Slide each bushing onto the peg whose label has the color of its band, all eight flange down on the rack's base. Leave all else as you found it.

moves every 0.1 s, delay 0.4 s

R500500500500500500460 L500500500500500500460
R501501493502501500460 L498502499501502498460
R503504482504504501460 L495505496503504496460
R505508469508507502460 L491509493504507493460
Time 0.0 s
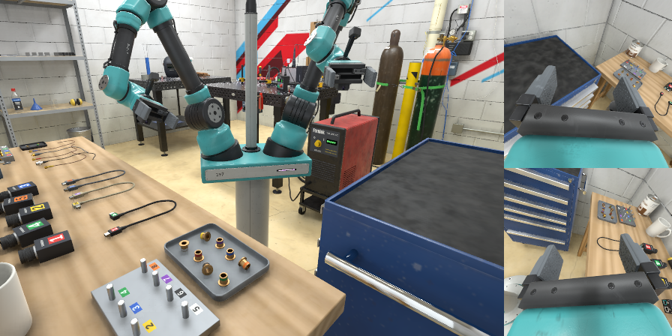C521 R437543470567525430444456430094 L569512441500517401400499500094

R506510457511510502460 L488514491506511491460
R507511452513513502460 L486516490507513489460
R507511451513514502468 L485516490507514488500
R507510453513515502500 L485516490507514488500
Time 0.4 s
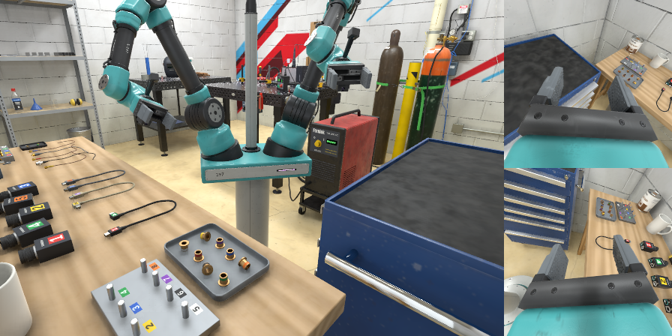C521 R439545462563530429441460430066 L566514440496520402400505506065

R506510454512515501500 L485516490507514488500
R506510457512515500500 L486516491507513488500
R506510458512516500500 L486516490506513488500
R506509459511516500500 L486516490506514489500
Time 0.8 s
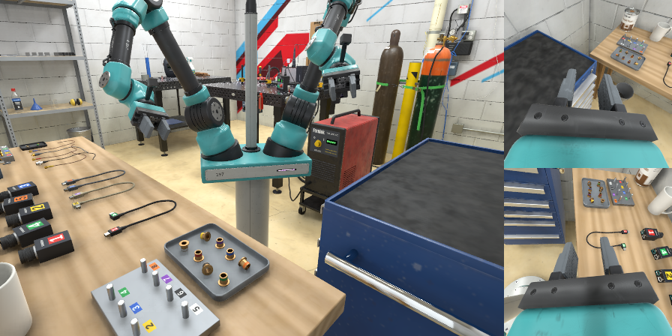C521 R442550442548546425428471436030 L560521435481532407406520527029

R505509460510516500500 L486515491506514489500
R504508461510517500500 L487515491506514488500
R504508462510517500500 L487515491506514488500
R504508463509517499500 L487516491505514488500
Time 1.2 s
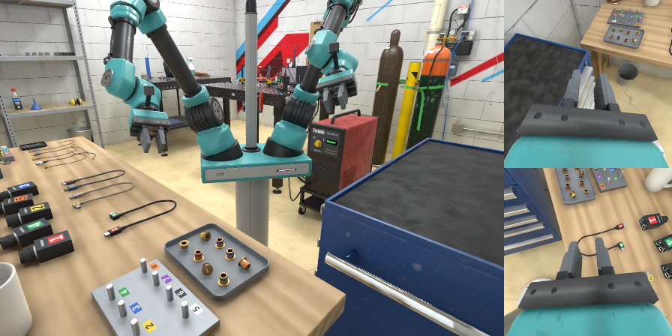C521 R445554423531560426416481450025 L554528431470545416418533547025

R504508464509517499500 L486515491505514488500
R504507465509517499500 L486515491505515488500
R504507466508517499500 L487514491505515488500
R504507465507518499500 L487515491505514488500
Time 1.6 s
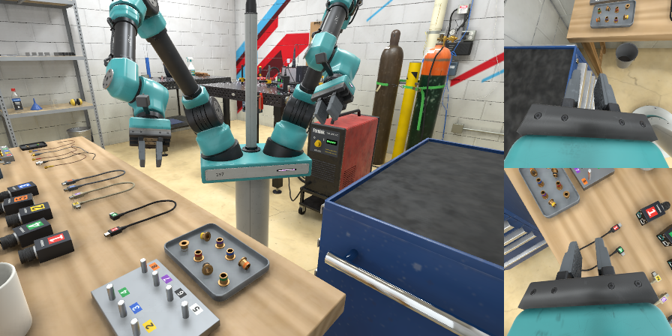C521 R447558407513570430406488469025 L548535427463558427437542565025

R504507467507518498500 L488515492505514488500
R505507468507517498500 L488515491504514488500
R505507469507517498500 L488514491504514488500
R505507469506518498500 L488514491505514488500
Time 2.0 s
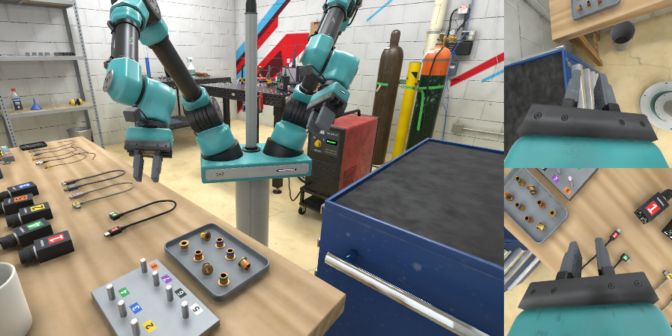C521 R449562392497579438401491493025 L542542423460570441461545580025

R505507469505518497500 L489515491505514488500
R505507469505518497500 L489515491504514488500
R505507470505518497500 L489514491504514488500
R505507470505518496500 L489515491505514487500
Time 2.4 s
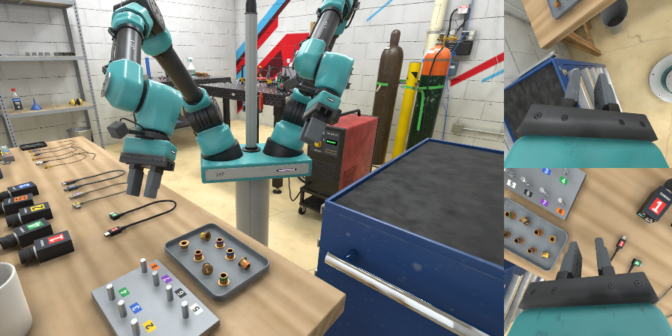C521 R451565378485585450402494519025 L537548419463581454487544589025

R505506471504518496500 L489514491505514487500
R505508471503518496500 L489514491504514488500
R505509472502517495500 L490514491504514488500
R504511476502514496500 L490514491504513487500
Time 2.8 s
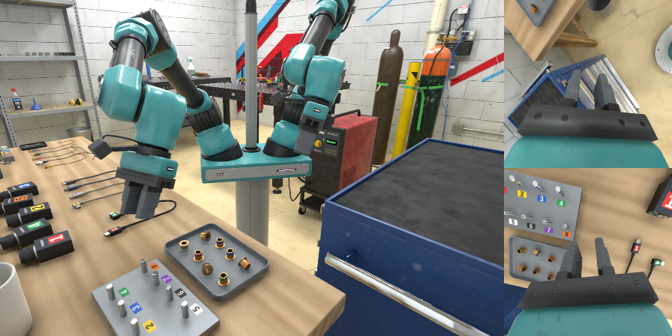C521 R453568365478590462410496544025 L532554416471590467515538591025

R503513483501509497500 L490514491505512487500
R502513490 L491512492504511489500
R500509496500501500500 L493508494503508492500
R501505499 L497504497502505495500
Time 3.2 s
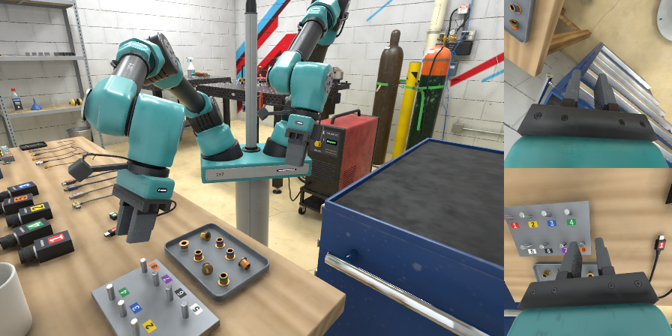C521 R456571354476593472424499565025 L528560412483596478540527588025

R501504500500500500500 L499502499
R500501500
hold
R500500500
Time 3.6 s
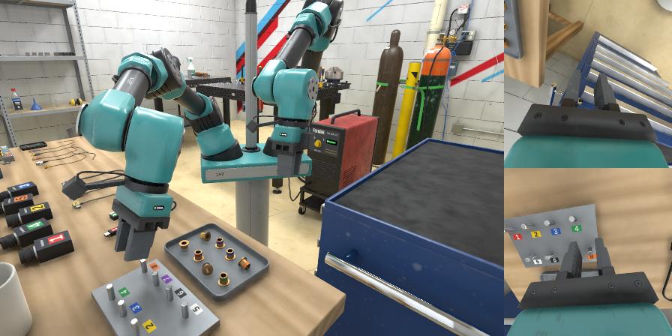C521 R456575351476593474426500568025 L525564409493598484553517583025

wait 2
R501501501
R502504502501499500500
R502506502
R501507501
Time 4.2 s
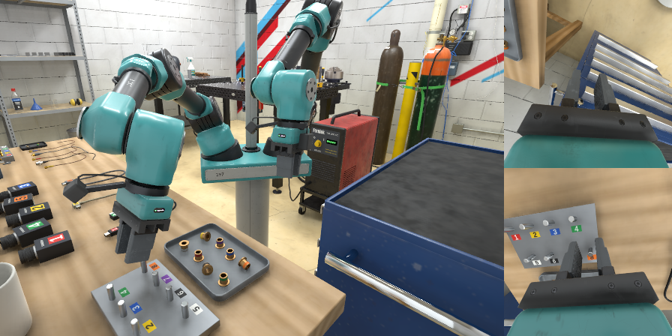C521 R456576351476593474426500568025 L525564409493599485554516583025

R500507501
R500509500
R500508500
R500506500
